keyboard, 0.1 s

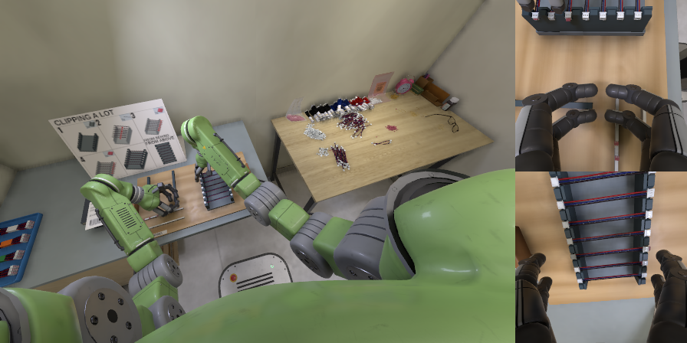R -184 639 393, 1 100 0, -97 1 -24, 126, tips 18 -79 144, 18 79 144, -18 79 144, -18 -79 144. L -340 676 275, 46 87 21, 33 5 -94, 8, tips 18 12 131, 18 -12 131, -18 -13 131, -18 13 131. Base. Camera 723, 0 85 53, 100 0 0

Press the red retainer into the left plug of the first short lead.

R> a3 f9 s1 L> a10 f4 s11 k1 x1
